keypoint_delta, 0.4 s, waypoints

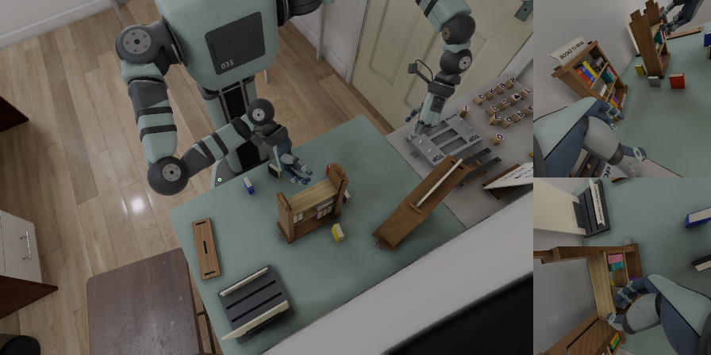R 42 702 361, 78 4 -62, -20 96 -19, 19, tips 12 24 104, 20 55 105, 6 55 105, -9 34 55. L 349 748 525, -30 95 4, 14 0 99, 38, tips 13 -5 104, 13 -73 105, 5 -36 62, -8 -34 56. Base. Camera 891, -8 89 46, 100 9 0

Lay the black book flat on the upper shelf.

R500500500505478504495523495t500475501i496526501m499483474r500500500 L500500500501500504499500495t500501500i500500500m500499499r500500500 B500500500
